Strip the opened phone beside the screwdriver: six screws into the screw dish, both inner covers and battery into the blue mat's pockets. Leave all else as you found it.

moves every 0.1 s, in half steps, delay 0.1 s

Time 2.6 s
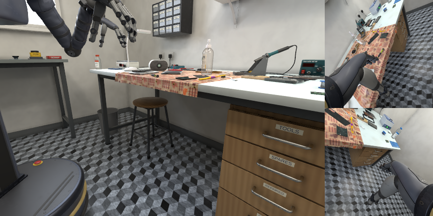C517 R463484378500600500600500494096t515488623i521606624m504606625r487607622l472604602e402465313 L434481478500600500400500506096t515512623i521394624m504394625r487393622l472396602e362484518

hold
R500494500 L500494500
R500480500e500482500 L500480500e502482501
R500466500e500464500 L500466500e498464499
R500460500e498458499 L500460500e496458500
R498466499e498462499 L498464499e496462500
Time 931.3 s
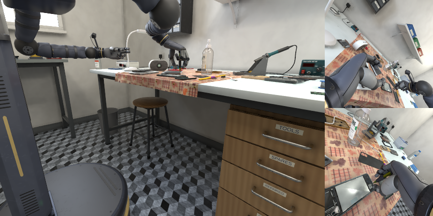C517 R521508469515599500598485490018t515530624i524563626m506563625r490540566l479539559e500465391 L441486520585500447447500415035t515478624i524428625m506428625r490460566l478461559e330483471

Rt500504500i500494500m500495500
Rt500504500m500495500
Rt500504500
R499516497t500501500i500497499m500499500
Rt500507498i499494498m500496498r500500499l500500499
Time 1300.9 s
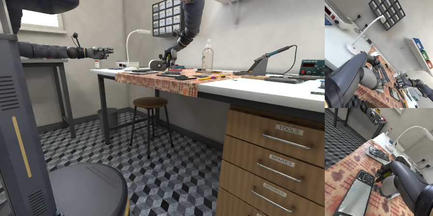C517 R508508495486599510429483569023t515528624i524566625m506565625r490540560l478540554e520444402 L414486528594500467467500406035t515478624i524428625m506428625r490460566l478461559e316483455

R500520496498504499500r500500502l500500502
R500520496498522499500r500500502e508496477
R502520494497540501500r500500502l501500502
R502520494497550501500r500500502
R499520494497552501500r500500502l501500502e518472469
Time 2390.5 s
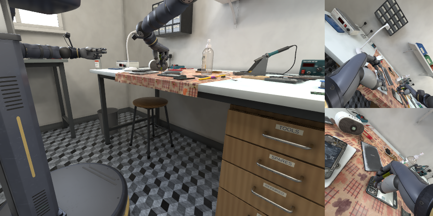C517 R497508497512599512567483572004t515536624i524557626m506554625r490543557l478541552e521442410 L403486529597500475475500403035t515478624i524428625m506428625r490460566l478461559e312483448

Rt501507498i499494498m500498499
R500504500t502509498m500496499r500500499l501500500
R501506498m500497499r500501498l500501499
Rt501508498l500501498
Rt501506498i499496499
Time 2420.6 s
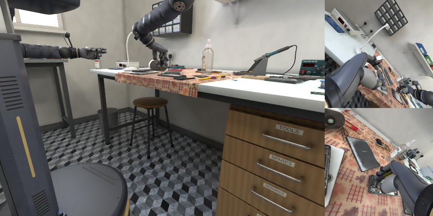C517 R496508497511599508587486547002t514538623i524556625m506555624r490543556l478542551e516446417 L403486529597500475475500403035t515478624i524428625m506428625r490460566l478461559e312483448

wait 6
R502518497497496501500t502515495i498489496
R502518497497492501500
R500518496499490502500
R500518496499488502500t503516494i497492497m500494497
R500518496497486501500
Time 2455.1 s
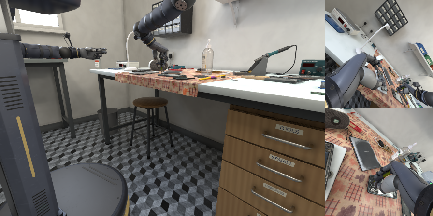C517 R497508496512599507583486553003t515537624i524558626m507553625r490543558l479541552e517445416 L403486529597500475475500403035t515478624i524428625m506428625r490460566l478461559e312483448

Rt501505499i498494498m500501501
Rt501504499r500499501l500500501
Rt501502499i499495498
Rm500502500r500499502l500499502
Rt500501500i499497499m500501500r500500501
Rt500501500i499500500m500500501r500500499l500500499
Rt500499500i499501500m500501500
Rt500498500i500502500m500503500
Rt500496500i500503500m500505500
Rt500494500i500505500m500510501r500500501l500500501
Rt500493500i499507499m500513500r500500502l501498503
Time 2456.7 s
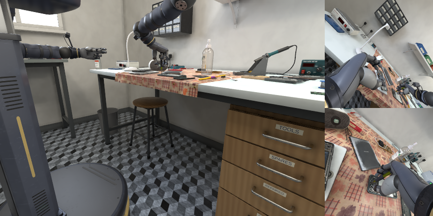C517 R497508496512599507583486553023t515528624i524566625m506566625r490540563l479538556e517445416 L403486529597500475475500403035t515478624i524428625m506428625r490460566l478461559e312483448

R499510502502540501500r500500502l501500502
R499510502500558500500
R498510503497564501500r500501502
R498510503497556501500l500501501
R497510501499540502500e469514530
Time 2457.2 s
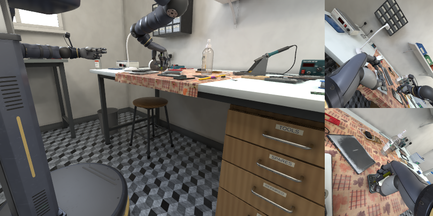C517 R497508497513599503598486516023t515528624i523566626m506566625r490540566l479539559e509450425 L403486529597500475475500403035t515478624i524428625m506428625r490460566l478461559e312483448

R499510497499520502500e486504515
hold
hold
hold
hold
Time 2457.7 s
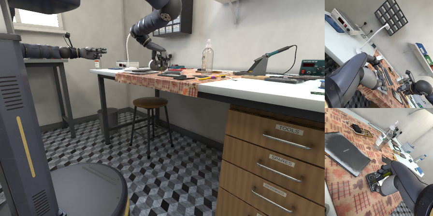C517 R496508497513599501599487498023t515528624i523566626m506566625r490540566l479539559e506451429 L403486529597500475475500403035t515478624i524428625m506428625r490460566l478461559e312483448

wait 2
R502510501
Rt500504500i500495500m500496500
Rt500505500
Ri500494500m500495500
Rt500504500i500494500m500495500
Rt500504500i500494500m500495500
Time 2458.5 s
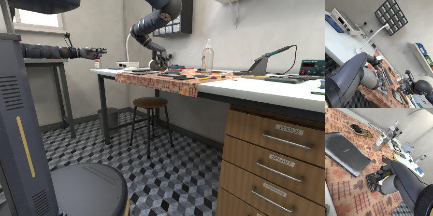C517 R497508497513599501599487498014t515532624i524561626m506562625r490540566l479539559e505451429 L403486529597500475475500403035t515478624i524428625m506428625r490460566l478461559e312483448

Rt500504500i500499499m500495500
Rt500504500i500500499m500495500
Rt500504500m500499500
Rt500504499i499495499m500498499r500500499
Rt501510496i498491498m500495497r500500497l500500498
Rt501516493i498488496m499492495
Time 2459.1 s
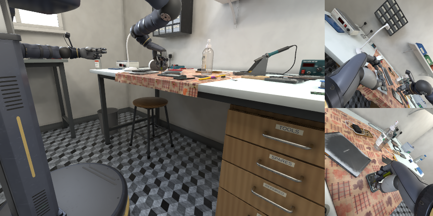C517 R497508497513599501599487498006t515537625i524558626m506557626r490541566l479539559e505451429 L403486529597500475475500403035t515478624i524428625m506428625r490460566l478461559e312483448

Rt502517493m499491495r500500497l501500497
Ri498489496r499500497
R499514497m500495498l501501498
R499518497t502517493m501497499r500500497l500500498
R500518496499496502500t502517494i497489496l500500498
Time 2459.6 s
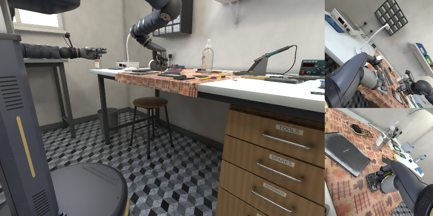C517 R496508497513599501599487498002t515538624i524557626m505552623r490540561l479540556e505452429 L403486529597500475475500403035t515478624i524428625m506428625r490460566l478461559e312483448

R502518497499492502500m500497499r500501497l500500498
R501518498497488501500
R502518497497486501500i497488495r500501497l500501498
R502518497499482502500
R502518497499480502500
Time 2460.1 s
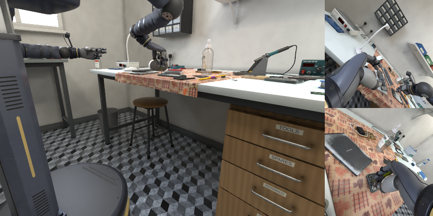C517 R496508497514599502599486507001t516538624i524558626m506552623r490541558l479541553e507451427 L403486529597500475475500403035t515478624i524428625m506428625r490460566l478461559e312483448

R503518495497478501500t501517493m500499499r499501499l500501499
R502518494497474501500
R500518496497472501500
R503518495496470502500t499516493i498486495m500500501r500501499e521488478
R503518495498470503500e522486476
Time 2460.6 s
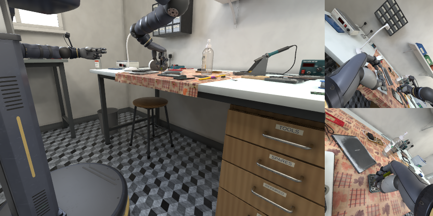C517 R496508497513599505594486530001t517539624i524558626m505551623r490542556l478542551e511449422 L403486529597500475475500403035t515478624i524428625m506428625r490460566l478461559e312483448

R503518495499470502500
R503518495497470501500
R503518495497470501500
R503518495497470501500t497516494
R503518495497472501500
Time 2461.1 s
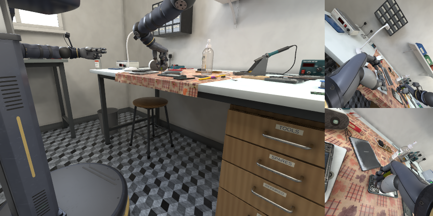C517 R496508496511599509583486555000t518539623i525557626m505551623r490543556l478542551e517445416 L403486529597500475475500403035t515478624i524428625m506428625r490460566l478461559e312483448

R505518496497476501500
R505518496497478501500
R502518497497482501500t496516494m501502501
R502518497497484501500e508490488
R504518498497486501500
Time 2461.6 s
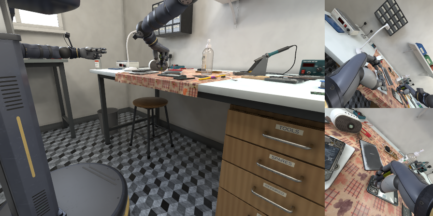C517 R497508496510599511570486570000t517539624i525557626m506551623r490543556l478542551e521443410 L403486529597500475475500403035t515478624i524428625m506428625r490460566l478461559e312483448

R504518498499490502500
hold
R502518497497498501500
hold
hold
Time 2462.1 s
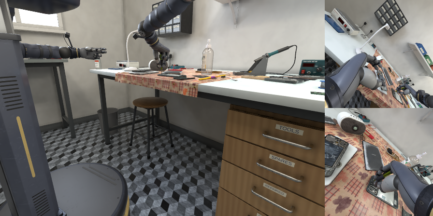C517 R497508496509599511565486574000t517540624i525557626m506552624r490543556l478542551e522441409 L403486529597500475475500403035t515478624i524428625m506428625r490460566l478461559e312483448

hold
Rt496515493i496487495
hold
hold
hold
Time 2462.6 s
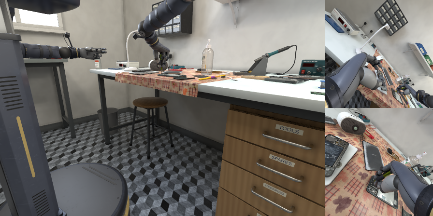C517 R497508496509599511565486574000t516540623i525557626m506552624r490543556l478542551e522441409 L403486529597500475475500403035t515478624i524428625m506428625r490460566l478461559e312483448

hold
hold
R504518498497496501500
R504518498497492501500
R504518498497490501500
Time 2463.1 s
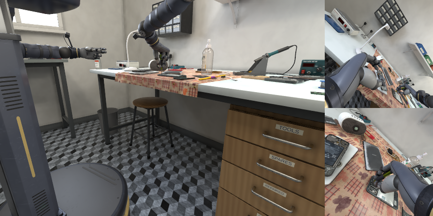C517 R497508496509599512564486576000t515540623i525557626m506552624r490543556l478542551e522441409 L403486529597500475475500403035t515478624i524428625m506428625r490460566l478461559e312483448

R504518498497486501500
R504518498497482501500
R505518496497480501500t498515494i496486494
R505518496499478502500
R504518498499474502500
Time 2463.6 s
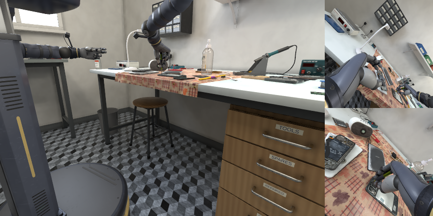C517 R497508496507599513551486585000t515539623i525557626m506552624r490543556l478542551e524439405 L403486529597500475475500403035t515478624i524428625m506428625r490460566l478461559e312483448

R505518496497472501500
R505518496497470501500
R504518498497470501500e509482489
R504518498497470501500
R504518498497472501500
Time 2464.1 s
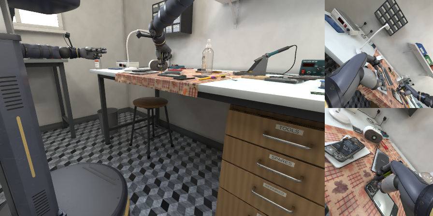C517 R497508496503599514527486595000t515539623i525557626m506552624r490543556l478542551e526434401 L403486529597500475475500403035t515478624i524428625m506428625r490460566l478461559e312483448

R504518498497474501500
R504518498497476501500
R504518498497478501500
R504518498497480501500
R504518498499484502500
